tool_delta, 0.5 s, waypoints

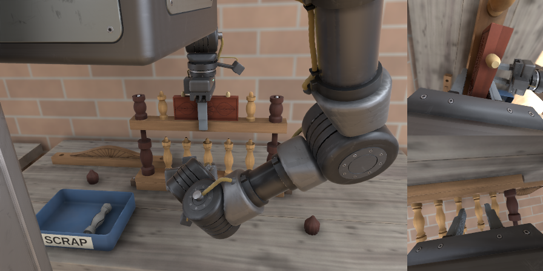R -48 409 691, -7 42 90, -99 4 -10, 43. L -9 298 752, 0 100 0, -14 0 -99, 36. Camera 495, -2 41 91, 100 4 0

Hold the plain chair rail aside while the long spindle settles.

R533379430469551436509 L501499533500501500464
